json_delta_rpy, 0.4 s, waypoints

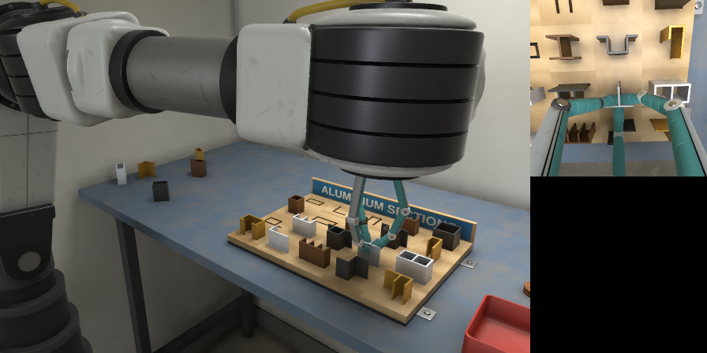R 432 -401 852, 6 1 -100, -50 -87 -3, 2, tips 0 -6 199, 6 4 199, -8 5 199. Base. Camera -139 -729 1217, 66 67 -35, 71 -71 -2

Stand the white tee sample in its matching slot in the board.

{"arm": {"position": {"x": -0.1, "y": -0.1, "z": -4.5}, "grip": 0.00, "thumb": {"thumb_x": 0.0, "thumb_y": 8.1, "thumb_z": -2.8}, "index": {"index_x": -10.3, "index_y": -6.7, "index_z": -4.1}, "middle": {"middle_x": 10.1, "middle_y": -6.4, "middle_z": -4.6}}}
